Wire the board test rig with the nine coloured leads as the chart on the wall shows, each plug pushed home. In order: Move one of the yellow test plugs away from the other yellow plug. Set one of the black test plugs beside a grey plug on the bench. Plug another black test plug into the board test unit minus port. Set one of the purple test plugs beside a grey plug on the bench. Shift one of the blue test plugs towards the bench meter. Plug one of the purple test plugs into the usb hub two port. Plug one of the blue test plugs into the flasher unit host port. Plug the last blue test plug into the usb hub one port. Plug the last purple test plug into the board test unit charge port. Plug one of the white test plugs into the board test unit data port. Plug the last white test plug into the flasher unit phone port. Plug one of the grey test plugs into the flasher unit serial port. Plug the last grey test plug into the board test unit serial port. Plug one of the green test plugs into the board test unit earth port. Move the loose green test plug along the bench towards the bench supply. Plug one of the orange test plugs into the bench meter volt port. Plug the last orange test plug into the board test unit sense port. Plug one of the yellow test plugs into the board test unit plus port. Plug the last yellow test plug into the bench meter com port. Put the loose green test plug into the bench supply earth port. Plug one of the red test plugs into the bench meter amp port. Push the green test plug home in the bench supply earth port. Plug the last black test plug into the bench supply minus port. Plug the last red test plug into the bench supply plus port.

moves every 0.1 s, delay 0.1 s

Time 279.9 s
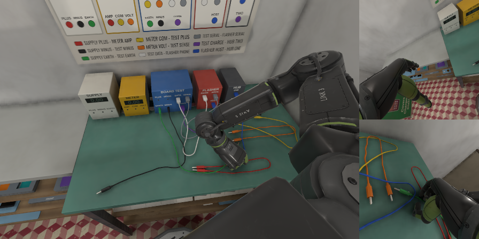C550 R549646325512598518582500443009t518530606i518564607m507543574r490540566l478539559e581558333 L391579257500600500550500413096t515512623i521394624m504394625r487393622l472396602e383553166 E471549

hold
Ri500495500
Ri500495500
Rt500501500
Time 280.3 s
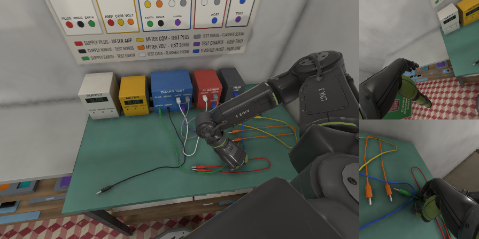C550 R549646325512598517582500443002t518535606i518560608m507543574r490540566l478539559e581558333 L391579257500600500550500413096t515512623i521394624m504394625r487393622l472396602e383553166 E471550

Rt500502500i501495500
Rt500503500i501495500
hold
Rt500503500i500495500
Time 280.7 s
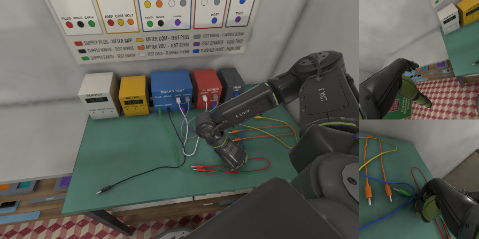C550 R549646325512598517582500443000t518537606i519556608m507543574r490540566l478539559e581558333 L391579257500600500550500413096t515512623i521394624m504394625r487393622l472396602e383553166 E471550

Ri500495500
hold
Rt500503500i500501500
Rt500504500i500501500
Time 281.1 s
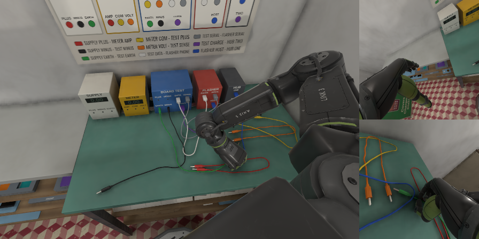C550 R549646325512598517582500443000t518538606i519554608m507543574r490540566l478539559e581558333 L391579257500600500550500413096t515512623i521394624m504394625r487393622l472396602e383553166 E471549

hold
Rt500504500
Rt500504500
Rt500504500
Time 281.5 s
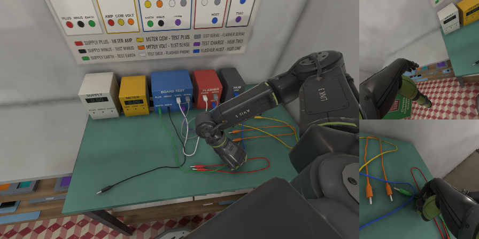C550 R549646325512598517582500443000t518541607i519556608m507543574r490540566l478539559e581558333 L391579257500600500550500413096t515512623i521394624m504394625r487393622l472396602e383553166 E471549

Rt500504500
Rt500502498i500496498
Rt501507495i501492495m500500498r500500497l501500498
Rt502511492i503487492m500500497
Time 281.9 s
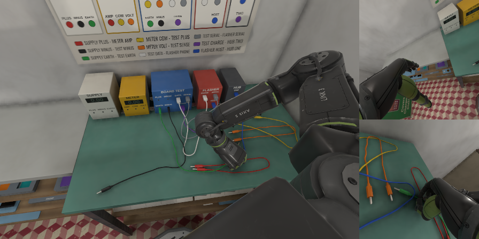C550 R549646325512598518582500443000t517542607i518556608m507543574r490540566l478539559e581558333 L391579257500600500550500413096t515512623i521394624m504394625r487393622l472396602e383553166 E471550

Rt502512492m500500497l501500497
R500498499m500500497r500500497
R499495498t502510494m500500497l500500498
R495494493m500500497r500500497l500500498
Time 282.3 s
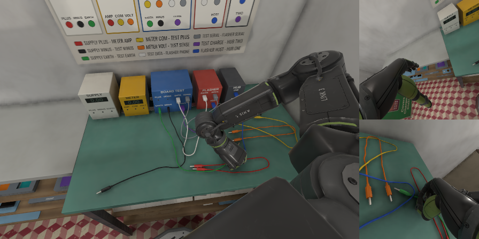C550 R549645325512598517582500443000t518544605i519553607m507543570r490540562l479539556e581558333 L391579257500600500550500413096t515512623i521394624m504394625r487393622l472396602e383553166 E471550

R491494486t501507496i501493496m500500497r500500497l500501498
R489492483t501504498i501496498m500500497l500501498
R490490484m500500497r500501497l500501498
R493489489m500500497l500501498
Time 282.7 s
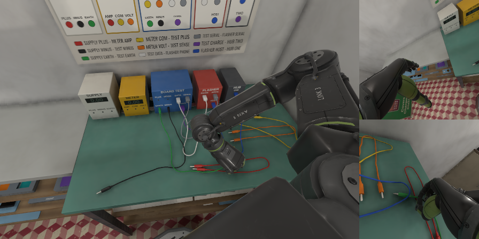C550 R545642319512598518582500443000t518543605i519554607m507544566r491540559l479540554e579558334 L391579257500600500550500413096t515512623i521394624m504394625r487393622l472396602e383553165 E471549

R496490494l500501498
Rm500501498r499501498
R501498499
R501499500r499501499
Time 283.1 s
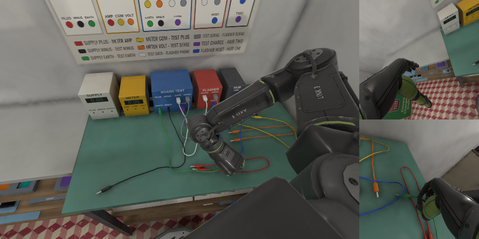C550 R543639317512598517582500443000t518543605i519554607m507544563r490541557l478542551e577557334 L391579257500600500550500413096t515512623i521394624m504394625r487393622l472396602e383553166 E471550

Rr500502499
hold
hold
R495495497500493500500
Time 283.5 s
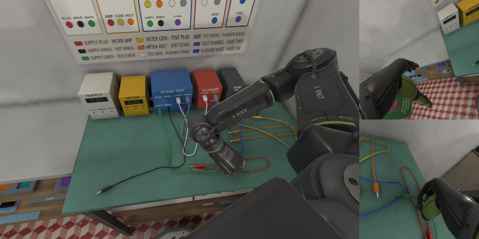C550 R543639317512598517582500443000t518543605i519554607m507544563r490543556l478542551e578557334 L391579257500600500550500413096t515512623i521394624m504394625r487393622l472396602e383553166 E471549

R488490495500485500500
R480483494500479500500
R474476495500475500500e465488511 Le499500500
R467468497500474500500
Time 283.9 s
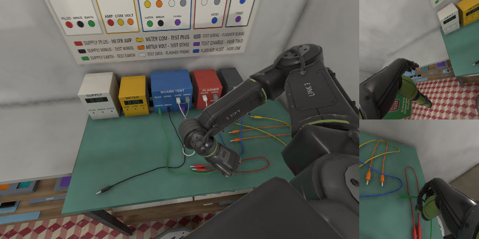C550 R536634315507598520594500465000t518543605i519554607m507544563r490543556l478542551e570556337 L391579257500600500550500413096t515512623i521394624m504394625r487393622l472396602e383553165 E471549

R461462500500475500500e453471508
R453467503500478500500t501505497i501494497e445466504
R447477506500482500500t501506496i501493496e441465498
R442488509500487500500t501505497i501494497m500501499e444478495
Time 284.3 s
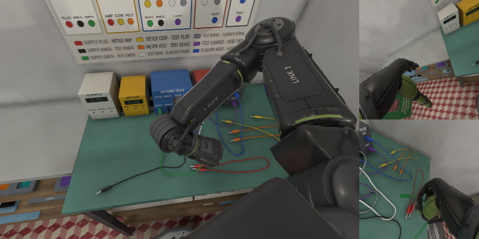C550 R517619316500598521600500501000t518543605i519554607m507544563r490543556l478542551e550544340 L391579257500600500550500413096t515512623i521394624m504394625r487393622l472396602e383553166 E471549

R440496510500490500500t501504498i501495498e449492493
R440501510499491500500i501495497e448492488
R441501511500491501500t501506497i501494497e452491485
R441500511501491501500t501507496i501492496
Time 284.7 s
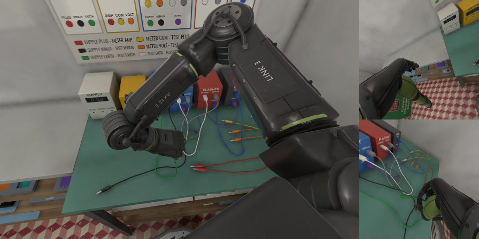C550 R490618320497598520599499517000t518543605i519554608m507545562r490543556l478542551e526537336 L391579257500600500550500413096t515512623i521394624m504394625r487393622l472396602e384553166 E471550

R441501511500490501500t501509495i501491495
R441504513500489501500t502510494i502490494
R441508515500488501500t502512493i503489493e465525484
R443513516500486501500e470541486
